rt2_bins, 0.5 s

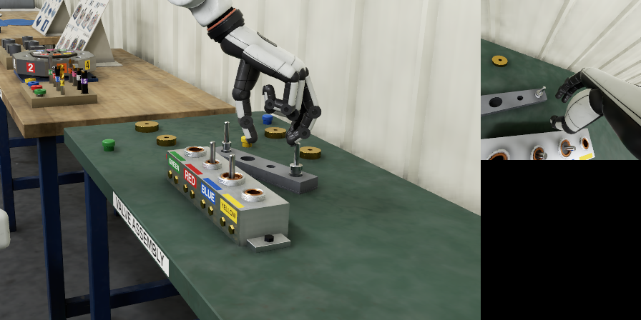R 478 -507 972, 2 -1 -100, 68 -74 2, 48, tips 21 31 177, 34 101 178, 9 101 178, -14 58 89, -31 57 81. Base. Camera -371 -1202 1275, 71 64 -31, 68 -73 3

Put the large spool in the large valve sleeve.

0 183 131 124 128 129 125 166 128 128 128 128 128 128 128 128 128 128 128 130 128 127 130 128 128 128
